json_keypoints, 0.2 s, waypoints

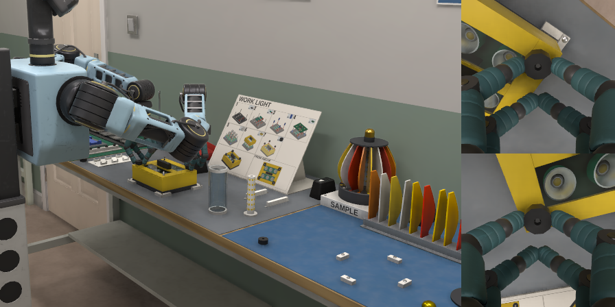R 519 -23 75, 1 -1 -100, 25 97 0, 19, tips 18 -18 131, 19 17 131, -19 6 127, -19 -6 127. L 419 127 76, 0 0 -100, -53 85 0, 19, tips 18 17 131, 19 -18 131, -19 -6 127, -19 6 127. Base. Camera -575 -1484 604, 63 74 -26, 77 -64 2
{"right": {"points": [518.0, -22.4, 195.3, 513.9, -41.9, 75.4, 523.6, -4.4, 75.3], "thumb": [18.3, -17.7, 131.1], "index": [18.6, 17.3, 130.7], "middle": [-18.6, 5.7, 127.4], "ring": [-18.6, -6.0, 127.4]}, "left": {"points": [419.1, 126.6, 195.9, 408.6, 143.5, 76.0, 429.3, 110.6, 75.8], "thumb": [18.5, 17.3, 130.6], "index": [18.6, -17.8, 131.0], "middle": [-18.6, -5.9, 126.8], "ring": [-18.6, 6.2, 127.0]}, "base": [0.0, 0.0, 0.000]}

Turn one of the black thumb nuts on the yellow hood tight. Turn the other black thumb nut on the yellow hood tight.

{"right": {"points": [518.3, -22.1, 195.6, 516.0, -35.0, 75.6, 522.3, -10.5, 75.6], "thumb": [18.3, -16.7, 131.1], "index": [18.6, 18.3, 130.7], "middle": [-18.6, 4.7, 127.4], "ring": [-18.6, -7.0, 127.4]}, "left": {"points": [419.1, 126.1, 196.1, 412.4, 137.7, 76.1, 426.1, 116.1, 76.0], "thumb": [18.5, 16.3, 130.6], "index": [18.6, -18.8, 131.0], "middle": [-18.6, -4.9, 126.8], "ring": [-18.6, 7.2, 127.0]}, "base": [0.2, -0.2, 0.000]}
